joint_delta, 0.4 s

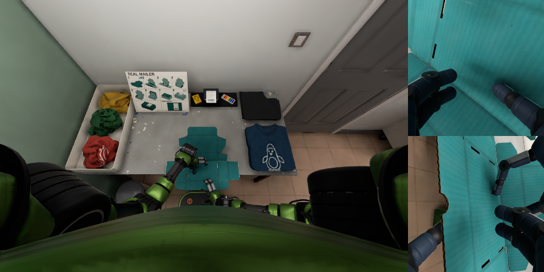R joints -82 -30 88 -13 -39 73, 220 -16 45, 74 40 -54, 59 -1 81, 47, tips 0 -35 146, 12 30 146, -12 30 146. L joints -27 -6 78 -2 -83 -48, 347 19 35, 3 -52 -85, -29 81 -51, 41, tips 0 28 145, 12 -30 147, -12 -30 147. Torso joints 838. Base. Head 0 65. Camera 91 -1 1022, 43 0 -90, 0 -100 0

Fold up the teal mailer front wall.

R630476588580454313489t500506499i500500500m500500500 L501501487502511499520t500520502i500500500m500500500 B500500500 E500499
